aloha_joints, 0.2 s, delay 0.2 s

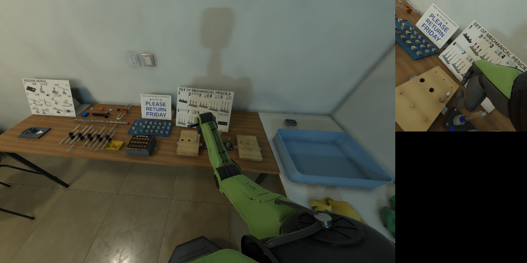R joints 38 4 68 -64 5, 705 -201 139, 9 -1 -100, 99 -11 9, 6, tips 18 31 107, 18 63 108, 6 43 74, -10 40 66. Torso joints 760. Base. Head -17 45. Camera 128 -24 737, 67 -20 -71, -29 -96 0
[0.665, 0.071, 1.186, -1.122, 0.087, 0.07, 0.018, 0.031, 0.107, 0.018, 0.063, 0.108, 0.006, 0.043, 0.074, -0.010, 0.040, 0.066, 0.760, 0.000, 0.000, 0.000, -0.293, 0.791]

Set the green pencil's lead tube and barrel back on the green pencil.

[0.657, 0.052, 1.137, -1.065, 0.064, 0.07, 0.017, 0.032, 0.107, 0.017, 0.063, 0.108, 0.006, 0.043, 0.075, -0.010, 0.041, 0.065, 0.760, 0.000, 0.000, -0.001, -0.293, 0.791]
